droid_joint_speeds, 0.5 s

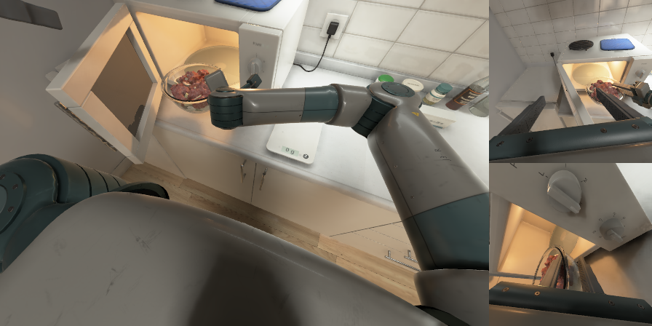R joints 81 -9 -91 111 -161 89 -23, 541 292 129, 75 48 -46, -19 -51 -84, 39. L joints 101 121 -35 144 105 -85 -142, 284 516 377, 83 17 -53, 20 -98 -1, 128. Torso joints 635. Camera 115 30 492, 45 19 -87, 39 -92 0

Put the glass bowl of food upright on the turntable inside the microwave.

[0.21, -0.25, -0.16, -0.67, 0.18, -0.20, 0.22, 0.72, 0.01, 0.00, -0.01, 0.01, 0.00, 0.00, 0.00, 0.00, 0.003]
